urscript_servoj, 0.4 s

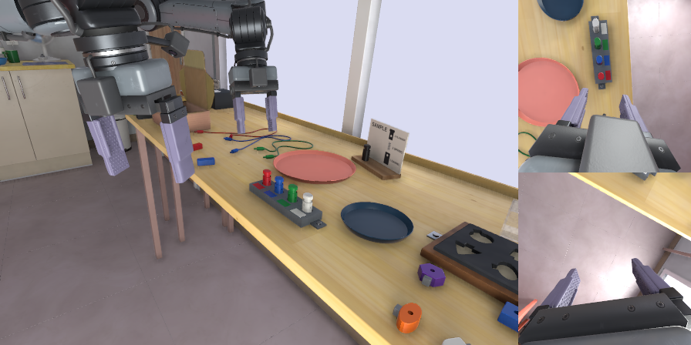R joints 4 -7 -38 94 15 -96 78, 386 39 164, 2 12 -99, 82 56 8, 94. L joints -38 -6 33 126 -66 -59 22, 222 311 137, 31 -9 -95, -27 -96 1, 60. Torso joints 622. Base. Camera 752 -43 312, -75 52 -41, 56 83 1
servoj([0.0629, -0.1159, -0.6550, 1.6482, 0.2599, -1.6830, 1.3673]) # right
rq_move(0) # right
servoj([-0.6563, -0.1086, 0.5686, 2.1982, -1.1471, -1.0327, 0.3813]) # left
rq_move(93) # left
set_torso([0.622])
set_base([0.000, 0.000, 0.0000])

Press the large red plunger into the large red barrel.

halt
